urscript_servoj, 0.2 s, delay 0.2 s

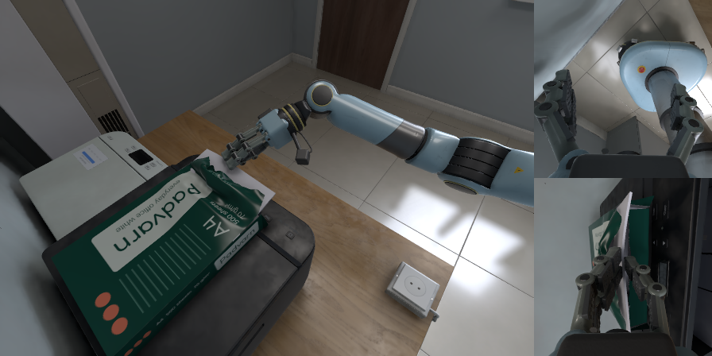R joints 41 52 58 90 -60 26, 656 -592 1076, 87 32 -38, -29 -30 -91, 3. L joints -12 0 125 0 -111 0, 283 241 759, 0 0 -100, 0 -100 0, 104. Torso joints 440. Camera 585 -201 1471, -1 -65 -76, -100 6 -4
servoj([0.7213, 0.9108, 1.0097, 1.5780, -1.0416, 0.4535]) # right
rq_move(247) # right
servoj([-0.2050, 0.0009, 2.1866, 0.0012, -1.9418, 0.0007]) # left
rq_move(0) # left
set_torso([0.440])

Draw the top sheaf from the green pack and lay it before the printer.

servoj([0.7286, 1.0505, 1.0279, 1.5891, -1.1598, 0.4888]) # right
rq_move(254) # right
servoj([-0.2048, 0.0003, 2.1862, 0.0001, -1.9417, 0.0001]) # left
